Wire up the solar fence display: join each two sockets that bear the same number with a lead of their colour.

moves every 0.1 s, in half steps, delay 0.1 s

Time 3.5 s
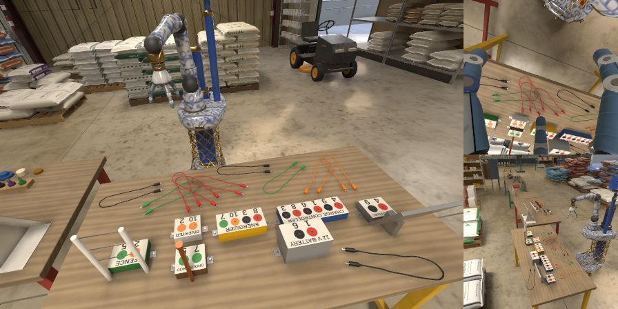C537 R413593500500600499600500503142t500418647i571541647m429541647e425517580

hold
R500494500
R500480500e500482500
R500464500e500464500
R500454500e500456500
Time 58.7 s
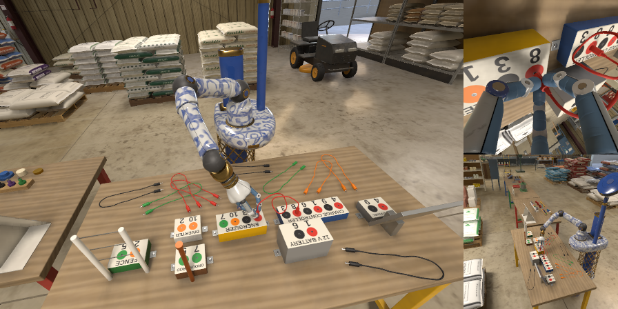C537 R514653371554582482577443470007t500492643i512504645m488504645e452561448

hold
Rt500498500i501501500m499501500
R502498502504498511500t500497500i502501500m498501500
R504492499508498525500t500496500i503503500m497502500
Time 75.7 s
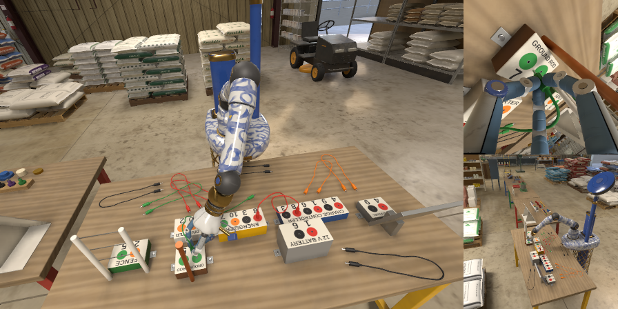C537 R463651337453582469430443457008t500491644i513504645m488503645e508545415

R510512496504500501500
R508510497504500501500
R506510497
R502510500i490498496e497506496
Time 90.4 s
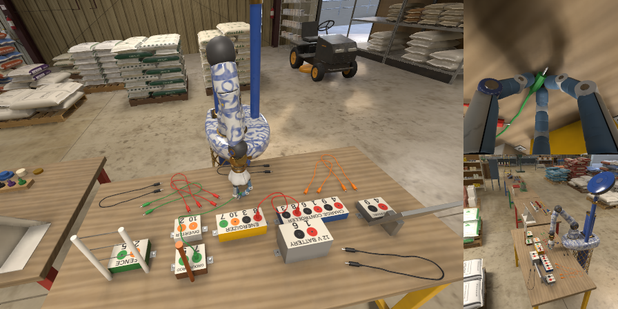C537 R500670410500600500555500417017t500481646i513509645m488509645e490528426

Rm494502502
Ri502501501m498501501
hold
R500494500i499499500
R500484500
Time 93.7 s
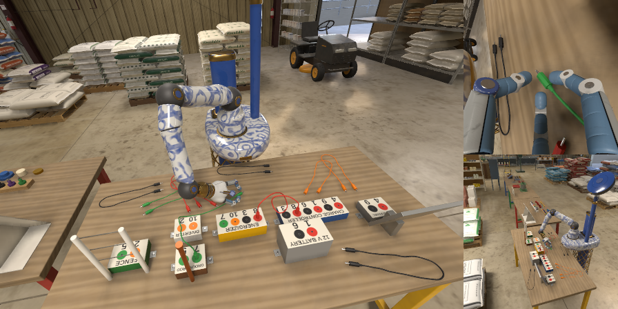C537 R496668409566560545450580466029t500478646i519511647m481512647e444560422

R505518505
R503510504
R502506502i501503500
hold
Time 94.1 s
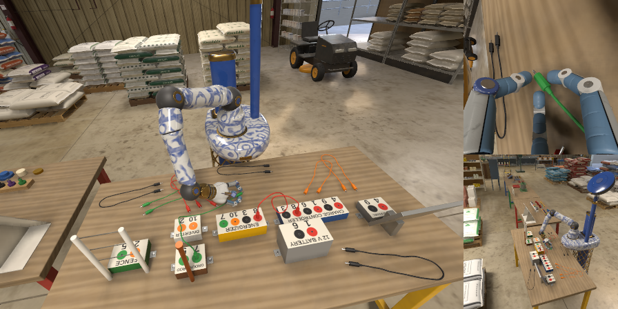C537 R497670410566560545450580466026t500478646i518507646m482507646e444562421

Ri501505501m499505502
Rt500502500i498503501m502503501
Rt500507500i493500501m507500501
Rt500511501i491498501m504501501
Rt500507501i496501501m505501501
R500502500t500505500
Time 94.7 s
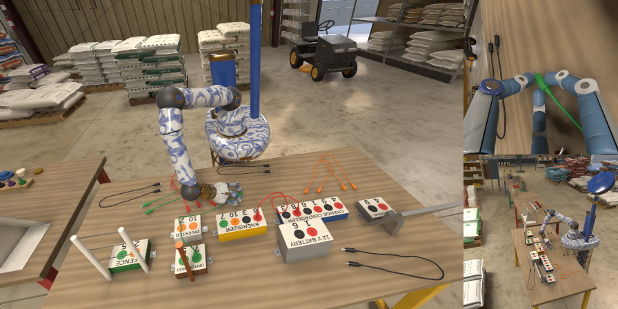C537 R497671410565560545450580466015t500484647i514505646m486505646e444563421

Rt500501498i496500498m505500498
Rt500504497i491498496m508498496
R502502500t500506496i488496494m511497494
R500502500t500505497
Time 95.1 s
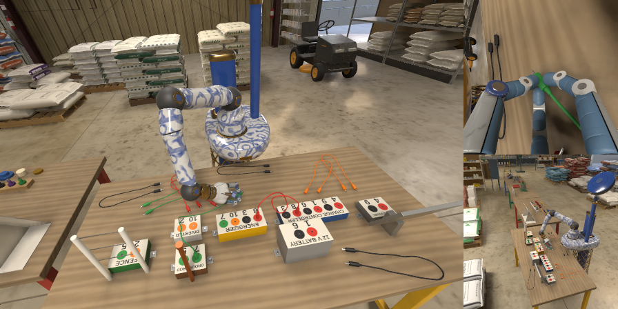C537 R497671410565560546450580466010t500489645i513504646m487504646e444563421

R500502500t500503498m511497495
R500502500
Rm511498495
Ri489498495
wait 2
R500492500
R500484500
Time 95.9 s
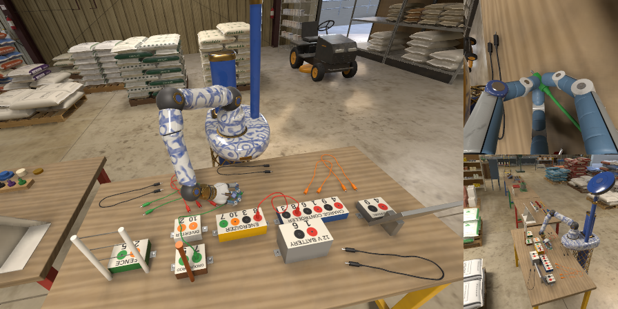C537 R497671410566560545450580466008t500490644i512503646m487503645e444563421

R500476502
R500470502t500502499i488498495
R500466500
R500466500
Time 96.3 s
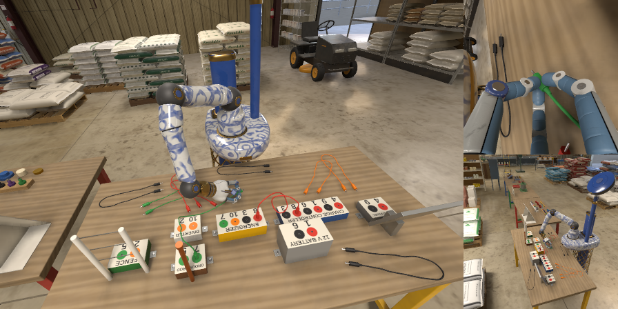C537 R497667410565560545450580466007t500491644i512503646m487503645e444559422

R500478500m511499495
Ri488498494
hold
hold
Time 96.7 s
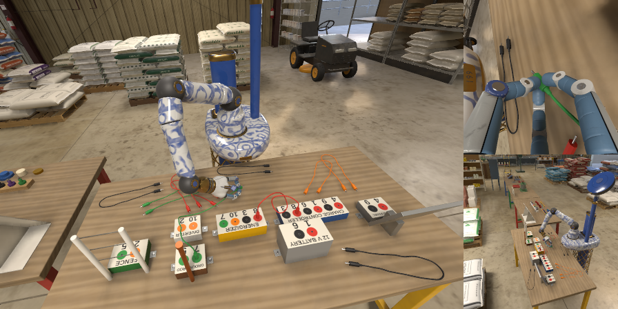C537 R497662410565561545450580465007t500491644i512504646m487504645e445555424

R500492498500500502500m512498495
R499482496499500504500
R498472488497502517500t500501500
R496464476495504531500
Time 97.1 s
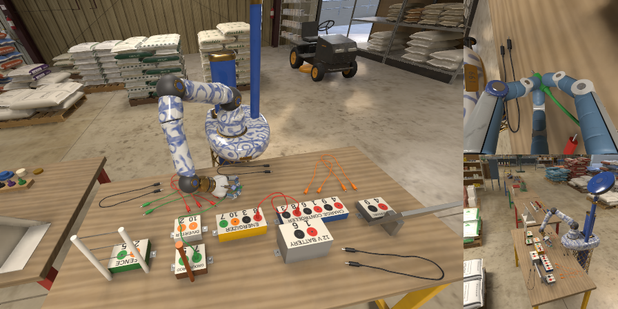C537 R497660409565562545449579465007t500491644i512504646m487504646e446553424

R494462463492508548500e569418513
R492462453490512561500
R491464447485514567500
R492464441481516570500
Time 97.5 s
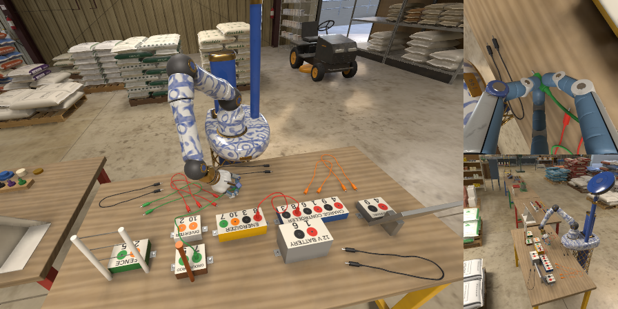C537 R495653402543582538425556465007t500491644i512504646m487504646e460537427

R490464439478518573500
R490466439476518571500
R489466437473518569500m513499494
R489466435471518568500
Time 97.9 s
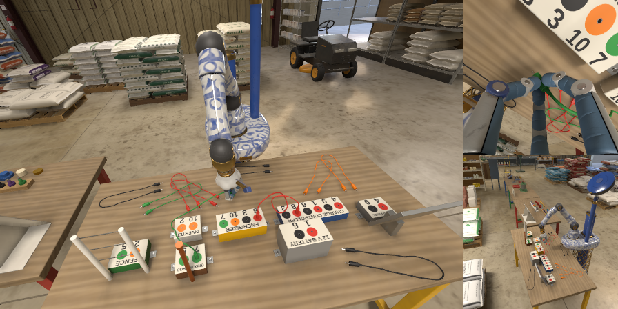C537 R492646388500598521404506472007t500491644i512504646m487504646e485525430

R486464429467518567500
R486468427468516562500i487498494
R487478433472512549500m512498494e572530484
R489494445478508536500
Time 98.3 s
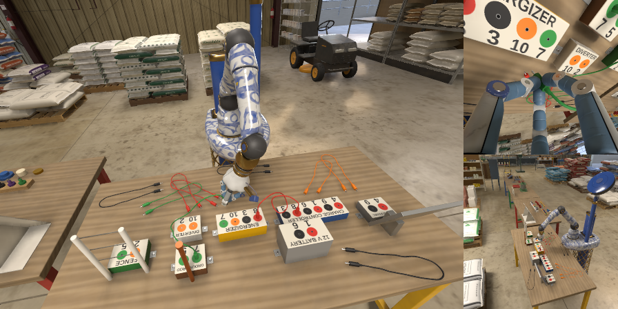C537 R488638373458591502410458490007t500491644i512504646m488504646e507526431

R490516467488504522500
R493534485494500513500
R497542494i487499494
R498542500
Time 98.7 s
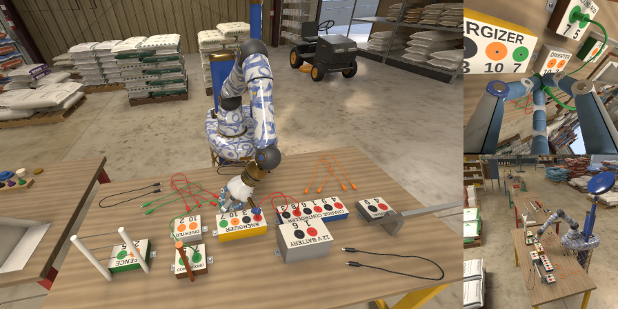C537 R486640365442581495419442498007t500491644i512504646m488504646e515532426

R500532500
R500520500i487498494
R500508500500500500500
hold
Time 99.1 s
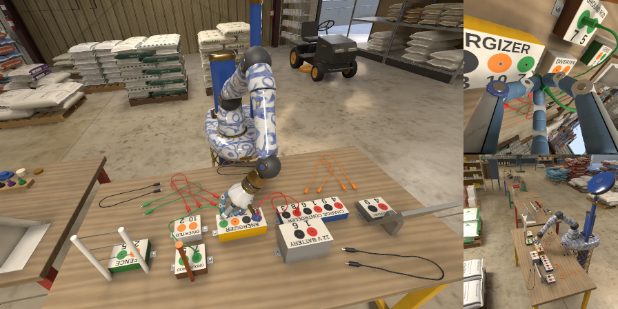C537 R486647365442581494419441498007t500491644i512504646m487504646e517537423

Rm513498494
hold
R500502500
R500510502
R502518502500500502500t499500500
R502518500
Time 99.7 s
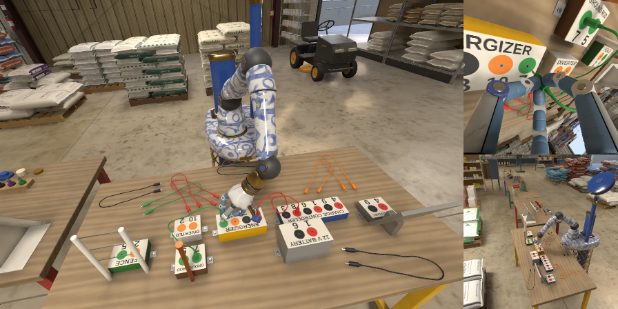C537 R486648365441581494419441498007t500491644i512504646m487504646e518537423

R502512500
R500510500
R500508500
R500506500
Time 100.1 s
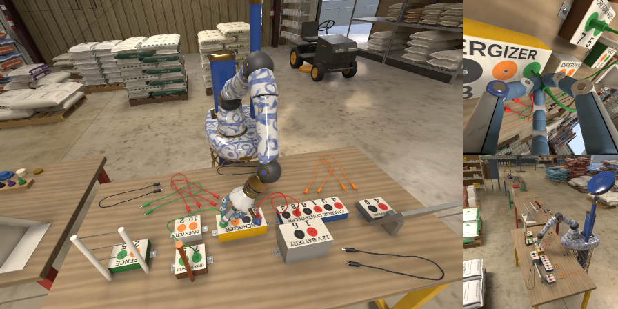C537 R486651365441580494420441498007t500491644i512504646m487504646e519540421

hold
hold
R500504500
R500506500t500499501
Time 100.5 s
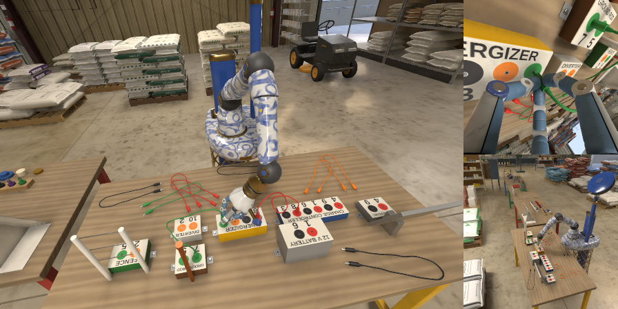C537 R486652365441580494420440498007t500491644i512505646m487505646e519540421

hold
Rm513498494
Rt500503498i489496495m510496495
hold
hold
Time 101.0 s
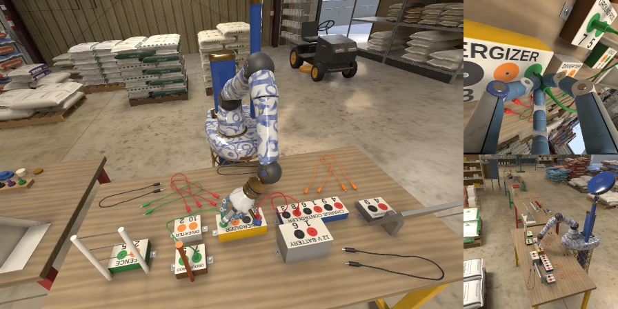C537 R486652365441580494420440498007t500491644i512505646m487505646e519540421

R498496500i489496494
R502486502502498498500t500501500m511497495
R512470508502490498500m512498495
R527458518502482498500i489497495
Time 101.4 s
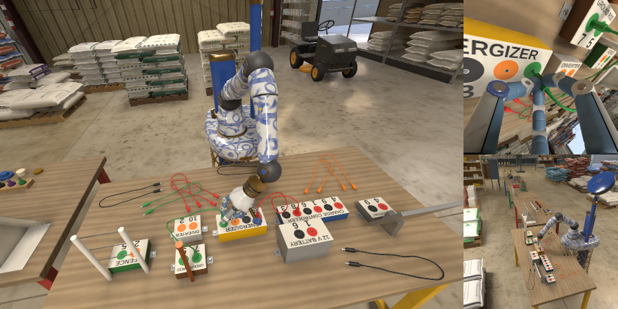C537 R487650365441581494419441497006t500492644i512504645m487504645e519539422

R550456532501466496500
R571464545502452498500e509440565
R582478555500446500500
R589490558500444502500m512499494
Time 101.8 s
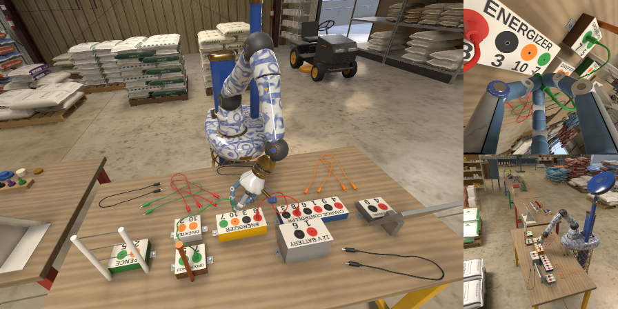C537 R499642372447582478422443474006t500492644i512504646m487504646e520528433

R591502558499446504500i488498494
R586512554499454506500
R568522543499468504500m512499495
R548526530499480504500
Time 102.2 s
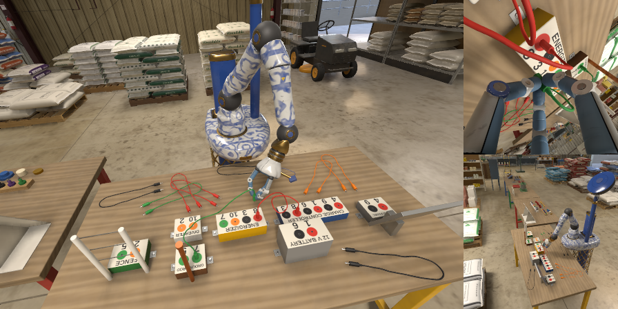C537 R518643384456580459439440448006t500492644i512504646m488504645e528523446

R527522516500490502500
R511516506500496500500t500502499i489496495m511497495
hold
hold
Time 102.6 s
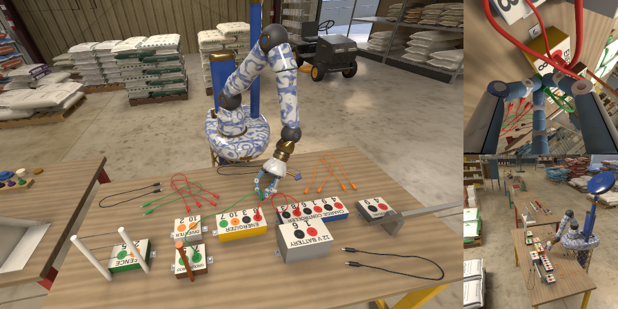C537 R523648387458579456444439444006t500492644i512504646m487504646e534525448

R500500500
hold
Rt500503499
hold
R500516500m512497495
R504548499i488496495
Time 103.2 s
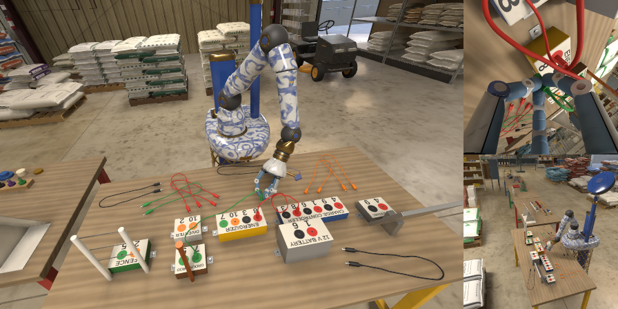C537 R523648387458579456443439445006t500493644i512504646m487504646e534525448

R506568499
R502566500i488496494
R498552500t500503499
R497536496
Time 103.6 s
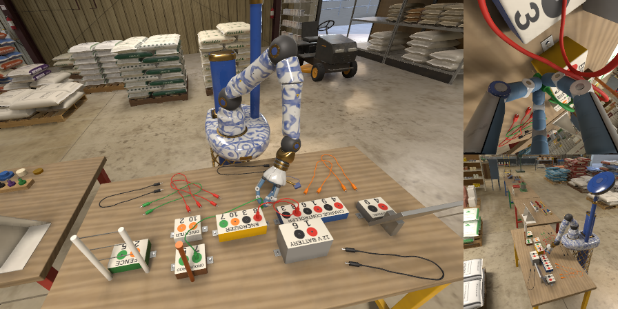C537 R523660387457579456444439445005t500493644i511503646m488504646e543535444

R497522494m512496494
R497512496i488496494m513496494
R498508498
R497506496
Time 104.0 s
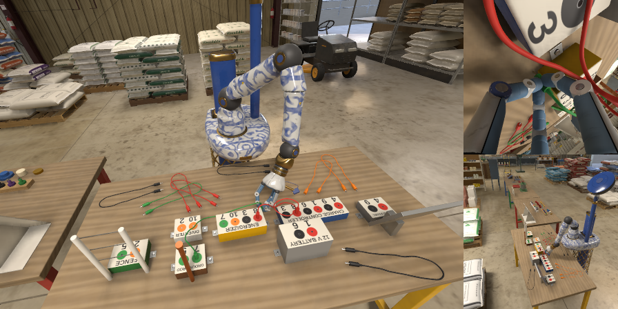C537 R523665386457579456444439445003t500495643i511503646m488503646e546539442

hold
hold
R495500493t500501500i490498496m510498496
R492496489t500499500i492499497m508499497
R490498488t500499501i494500498m507501498
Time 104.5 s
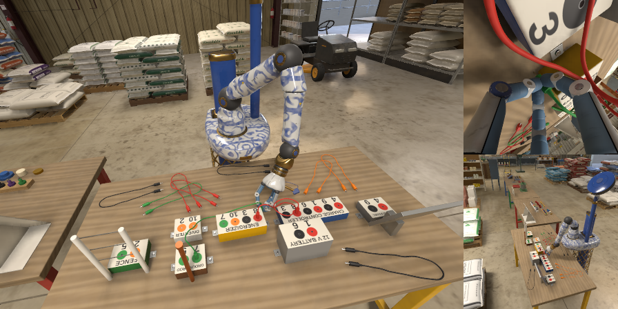C537 R523665386458579456444439444003t500494644i510502645m488501645e546540442

R487500486t500499501i495502499m506502499
R487502484t500499501m506504500
R485502482i496503500m505504500
R484504480t500499501m505505500
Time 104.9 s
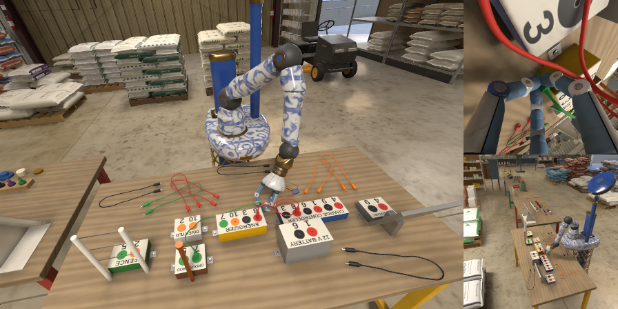C537 R523665386458579456444439444006t500491645i511501645m487499645e546539441

R482506479
R482506477i497504499m505506500
R482504477
R482506477i497504500
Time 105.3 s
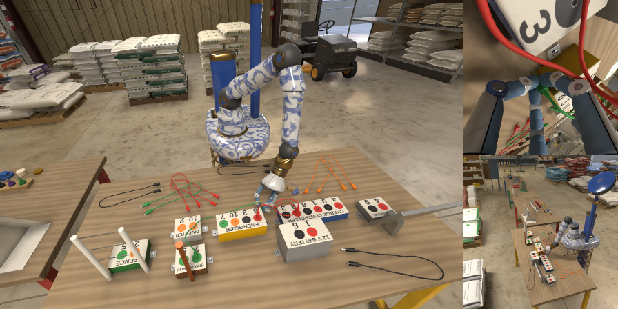C537 R522665385458580456443440444008t500488646i510501645m486498645e545539441

Rt500502500
hold
hold
R480504479
hold
